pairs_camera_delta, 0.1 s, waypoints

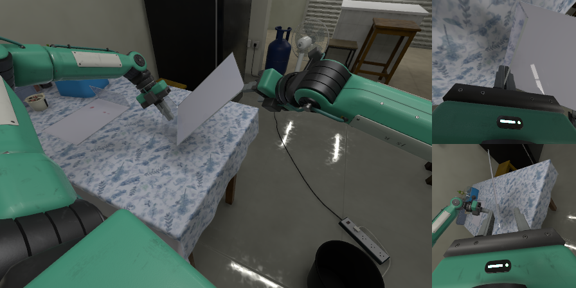R 103 -135 559, -41 -17 90, 82 37 44, 45. L -173 -104 782, 50 75 43, 86 -40 -31, 2. Camera 574, 0 -74 -67

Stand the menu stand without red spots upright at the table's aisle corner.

R: position x=-22 y=-14 z=+21 rotation rx=+11.4 ry=-5.0 rz=-0.1 | L: position x=+15 y=+7 z=-17 rotation rx=-3.5 ry=-3.2 rz=-12.2 grip=-2
